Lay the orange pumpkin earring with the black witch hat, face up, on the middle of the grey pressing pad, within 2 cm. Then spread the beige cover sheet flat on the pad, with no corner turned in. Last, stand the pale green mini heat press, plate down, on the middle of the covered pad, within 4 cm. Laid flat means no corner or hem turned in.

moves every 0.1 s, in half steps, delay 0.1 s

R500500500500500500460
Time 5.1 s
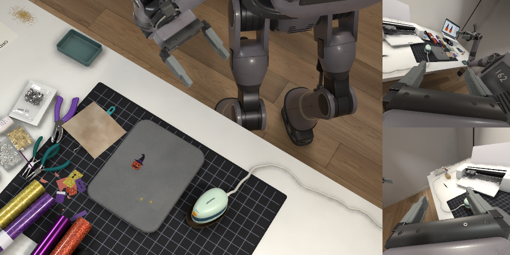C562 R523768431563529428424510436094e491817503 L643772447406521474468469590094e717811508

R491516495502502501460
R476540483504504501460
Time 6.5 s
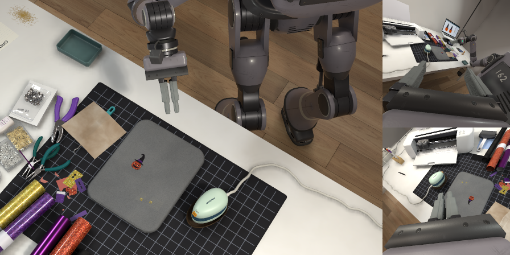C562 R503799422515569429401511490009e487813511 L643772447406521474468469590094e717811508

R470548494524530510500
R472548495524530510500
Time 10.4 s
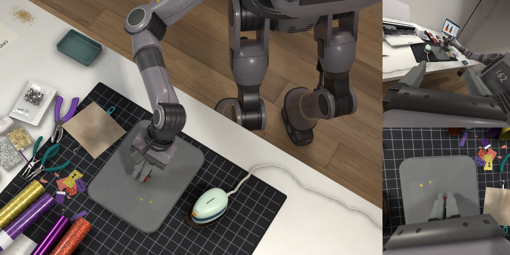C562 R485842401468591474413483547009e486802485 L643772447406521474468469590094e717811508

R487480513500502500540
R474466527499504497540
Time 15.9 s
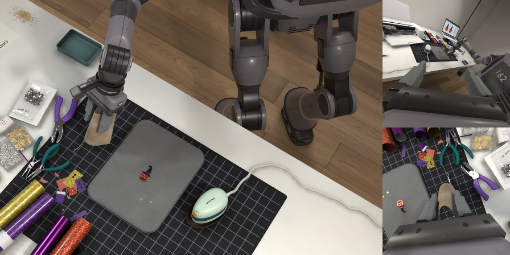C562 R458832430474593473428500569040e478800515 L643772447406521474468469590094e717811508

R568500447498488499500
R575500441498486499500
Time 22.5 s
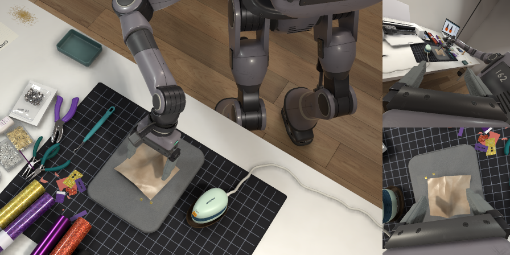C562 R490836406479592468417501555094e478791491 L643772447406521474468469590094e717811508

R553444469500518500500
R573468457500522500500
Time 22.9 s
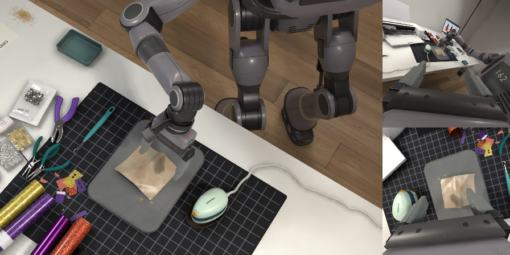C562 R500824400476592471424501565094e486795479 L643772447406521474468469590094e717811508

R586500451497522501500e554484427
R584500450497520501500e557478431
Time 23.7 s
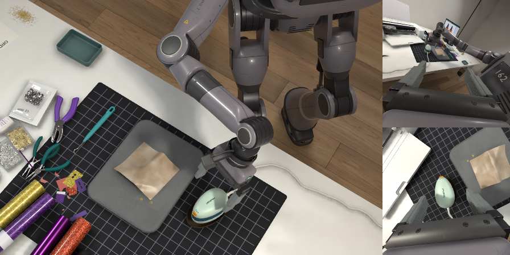C562 R530824383469592476440501580094e507789455 L643772447406521474468469590094e717811508

hold
hold
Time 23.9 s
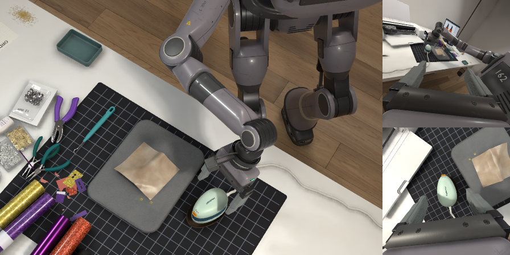C562 R531824383468592476440501580094e509789454 L643772447406521474468469590094e717811508

hold
R493526496
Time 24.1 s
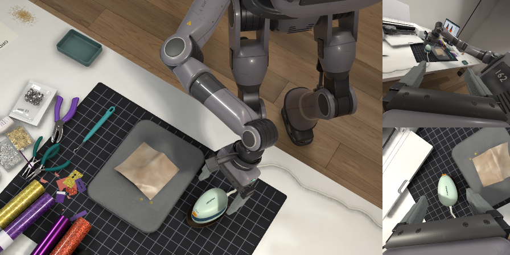C562 R531824383469592476440501580094e509789454 L643772447406521474468469590094e717811508

R487550489501498498500
R483566488
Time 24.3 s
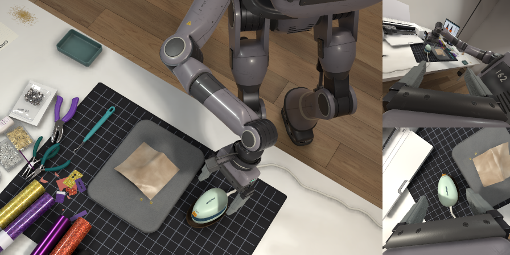C562 R531826382469592476440501580094e509789454 L643772447406521474468469590094e717811508

R485566489
R488556492
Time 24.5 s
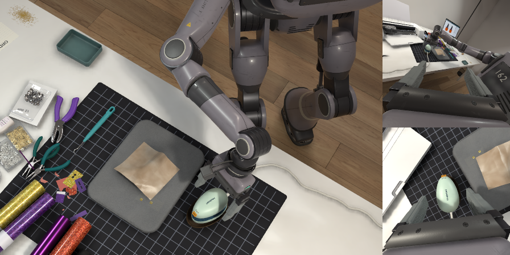C562 R529833381470592476440501580094e509791455 L643772447406521474468469590094e717811508

R492542493
R495524496
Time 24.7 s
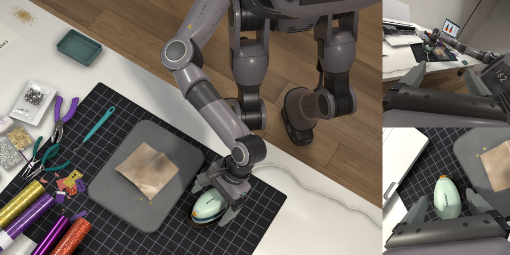C562 R528839380469592476440501580094e509793456 L643772447406521474468469590094e717811508

hold
hold
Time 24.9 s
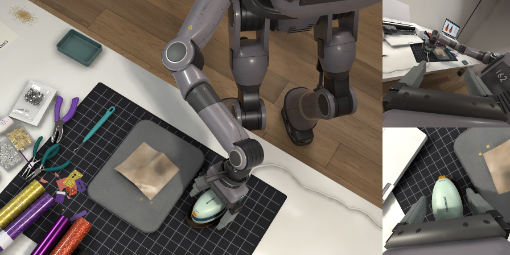C562 R527842379469592476440501580094e510794456 L643772447406521474468469590094e717811508

hold
R500500500502500501460
R500500500502500501460
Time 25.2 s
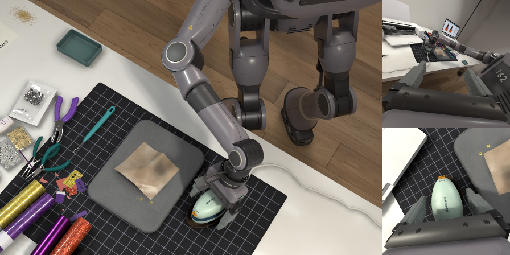C562 R527842379469592476440501580094e510794456 L643772447406521474468469590094e717811508

R502500501500500500460
R500500500500500500460
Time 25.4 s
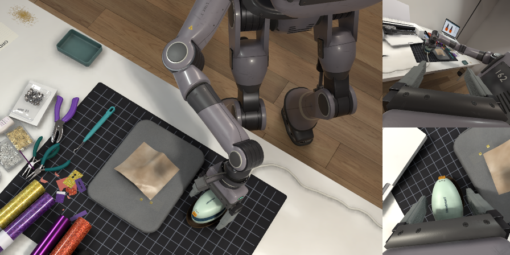C562 R527842379469592477440500580092e510794456 L643772447406521474468469590094e717811508

R500500500500500500460
R500500500500500500490
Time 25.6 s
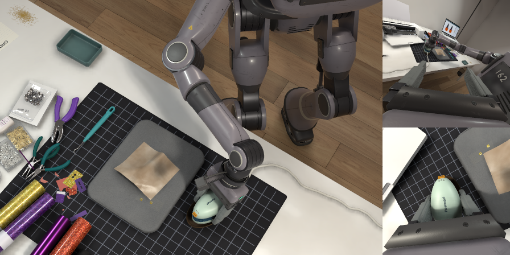C562 R527842379469592476440500580061e510794456 L643772447406521474468469590094e717811508

R500492500500500500490
R500478500500500500490
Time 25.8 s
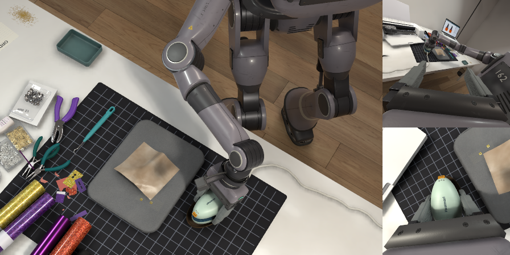C562 R527842379469592476440500580061e510794456 L643772447406521474468469590094e717811508

R498462499
R494454504
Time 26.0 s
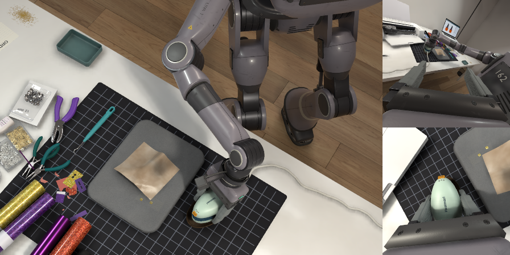C562 R527840379469592476440500580061e510793456 L643772447406521474468469590094e717811508

R489456507
R482468511
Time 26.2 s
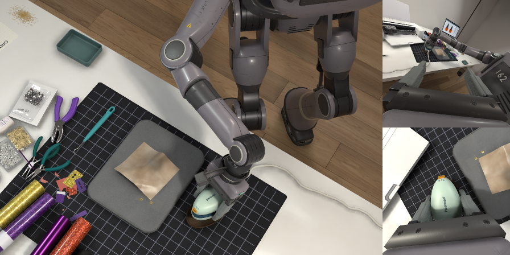C562 R526835380469592476440500580061e509792456 L643772447406521474468469590094e717811508

R484482509
R491494508
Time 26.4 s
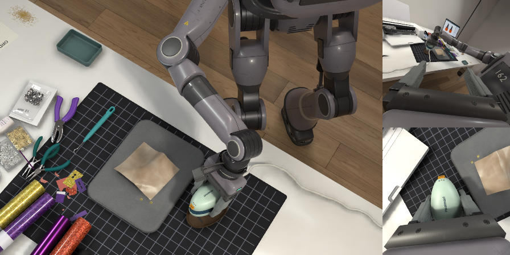C562 R524832381469592476440500580061e507791456 L643772447406521474468469590094e717811508

hold
hold
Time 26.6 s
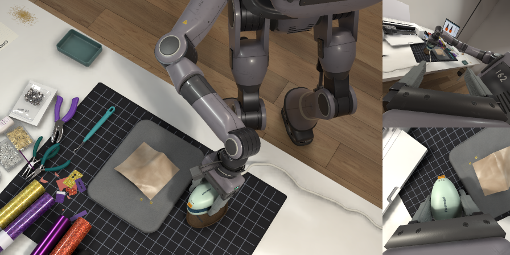C562 R524832381469592476440500580061e506790457 L643772447406521474468469590094e717811508

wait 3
R475496517500510500500
R451494534500522500500
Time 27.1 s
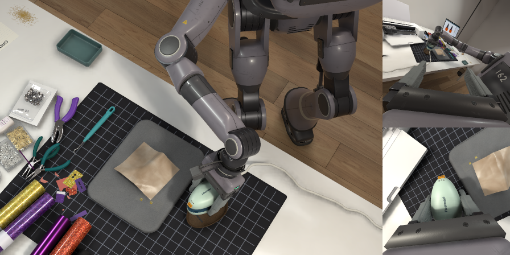C562 R524832381469592476440500580061e506790457 L643772447406521474468469590094e717811508

R426492549500532500500
R420492557500538500500
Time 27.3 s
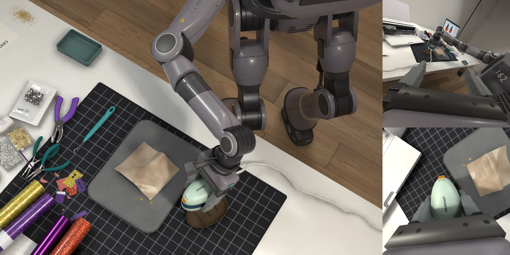C562 R519832385468592479446500584061e502790459 L643772447406521474468469590094e717811508

R414492562500540500500
R414492562501540498500
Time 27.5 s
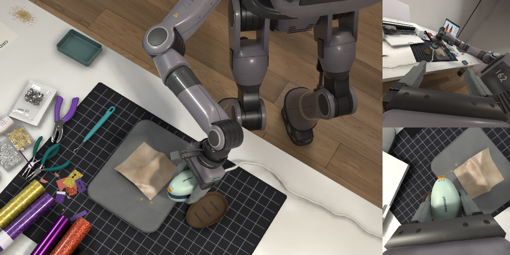C562 R510831390465592483457501590061e497790463 L643772447406521474468469590094e717811508

R412494561503538499500
R418498557502534501500
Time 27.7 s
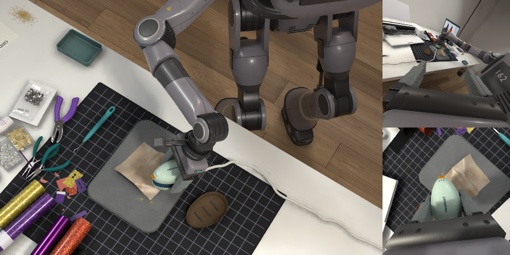C562 R501831397464592488471501596061e491788468 L643772447406521474468469590094e717811508

R439522543500522500500
R466548526500508500500
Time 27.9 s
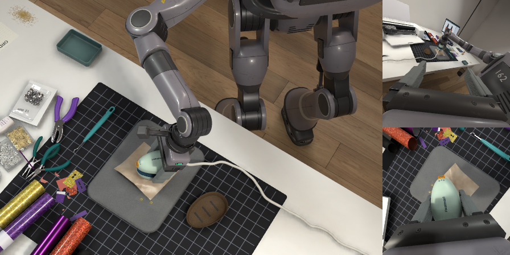C562 R492830403462592494483500599061e487786473 L643772447406521474468469590094e717811508

R485552512
R497538503
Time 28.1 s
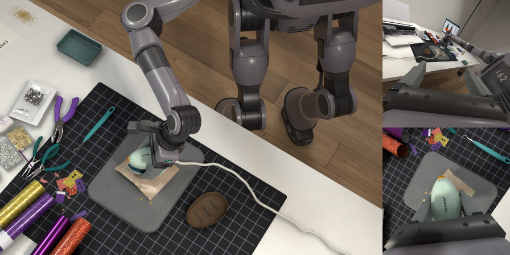C562 R488835406462593495487500599061e485786476 L643772447406521474468469590094e717811508

R502518501
R502508501
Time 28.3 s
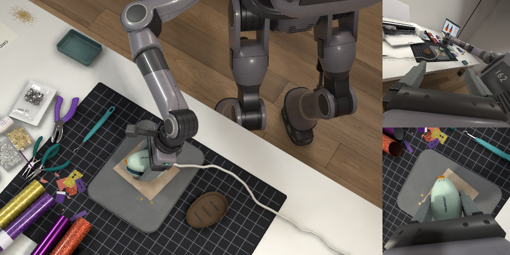C562 R488840406462592495487500599061e485788477 L643772447406521474468469590094e717811508

hold
R500504500
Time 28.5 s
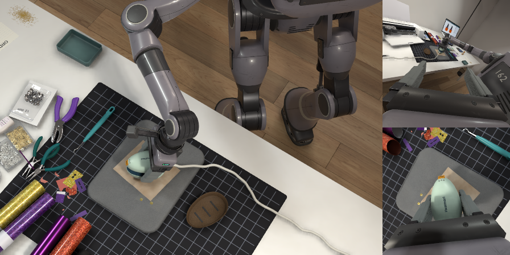C562 R488840406462592495487500599061e485788477 L643772447406521474468469590094e717811508

hold
hold
R500504500500500500533
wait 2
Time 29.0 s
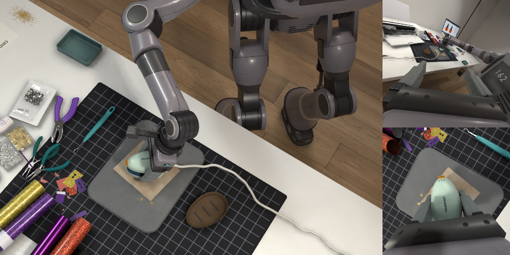C562 R488841406462592495487500599061e485788477 L643772447406521474468469590094e717811508

hold
hold
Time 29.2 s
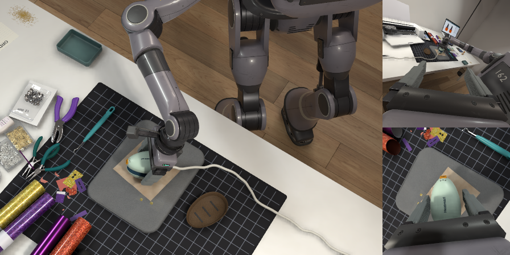C562 R488841406462592495487500599091e485788477 L643772447406521474468469590094e717811508

hold
R502484501
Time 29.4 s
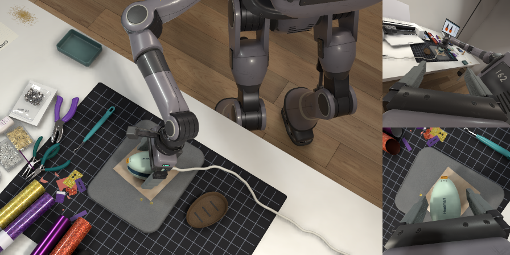C562 R488841406462592495487500599094e485788477 L643772447406521474468469590094e717811508

R506458500
R514430503
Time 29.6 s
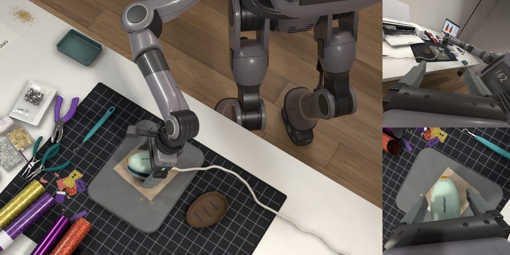C562 R488839406462592495487500599094e485788477 L643772447406521474468469590094e717811508

R520412509
R525406515501494498500
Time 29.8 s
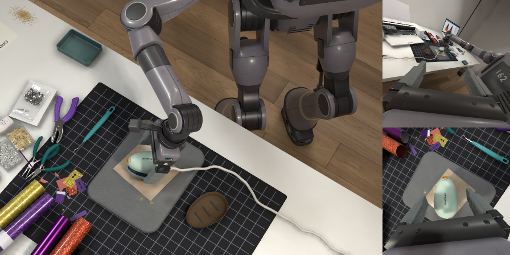C562 R490831407462592495487500599094e484786476 L643772447406521474468469590094e717811508

R527416520501484496500
R525430521501480496500
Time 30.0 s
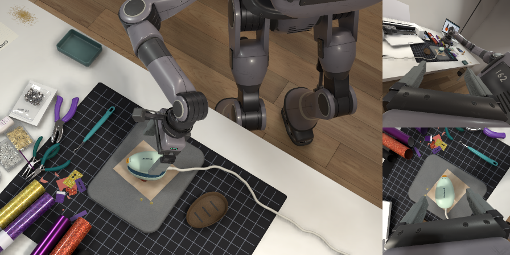C562 R493821408463593493484501599094e484783476 L643772447406521474468469590094e717811508

R520446517501484496500
R511466510501490496500
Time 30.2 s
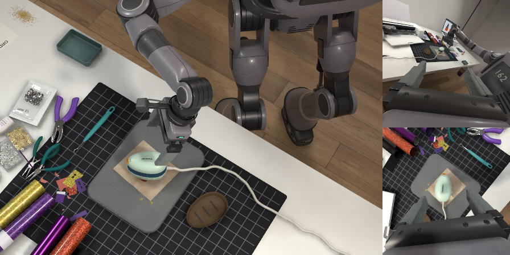C562 R495814411465593491476500597094e482781477 L643772447406521474468469590094e717811508

R505486504
hold
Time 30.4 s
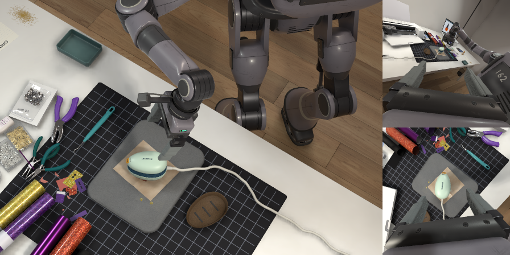C562 R496811412466594490473500596094e482779478 L643772447406521474468469590094e717811508

hold
hold
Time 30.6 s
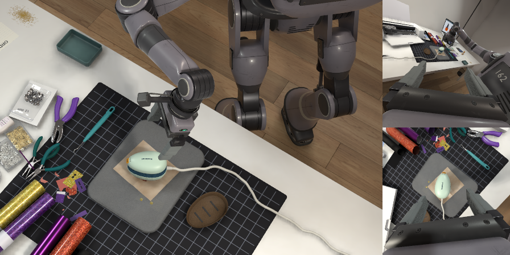C562 R496811412466594490474500596094e482779478 L643772447406521474468469590094e717811508

hold
hold
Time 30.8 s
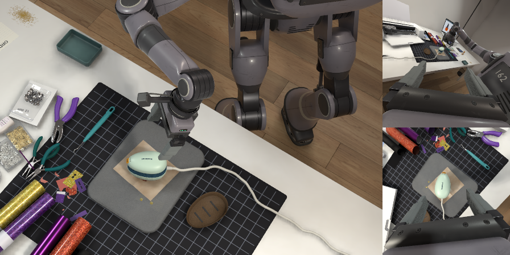C562 R496811412466594490474500596094e482779478 L643772447406521474468469590094e717811508

hold
hold
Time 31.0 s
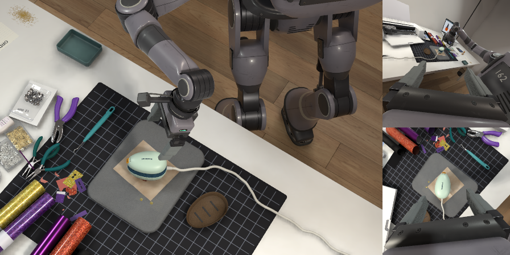C562 R496811412466594490474500596094e482779478 L643772447406521474468469590094e717811508

hold
hold
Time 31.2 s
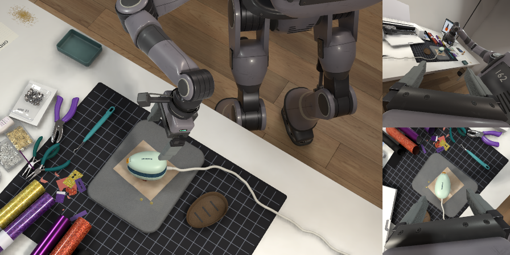C562 R496811412466594490474500596094e482779478 L643772447406521474468469590094e717811508

done
